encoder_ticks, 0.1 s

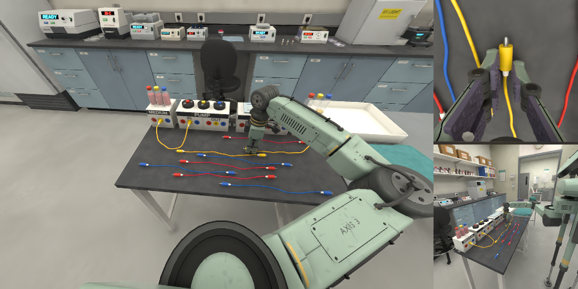R joints 69 94 -83 110 97 -95 -41, 680 -110 20, 0 0 -100, 99 -13 0, 12. Torso joints 580. Base. Head 5 47. Camera 235 7 509, 68 6 -73, 9 -100 0
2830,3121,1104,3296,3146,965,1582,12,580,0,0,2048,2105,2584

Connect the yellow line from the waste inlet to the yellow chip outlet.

2829,3129,1115,3291,3157,958,1614,0,580,0,0,2048,2105,2584
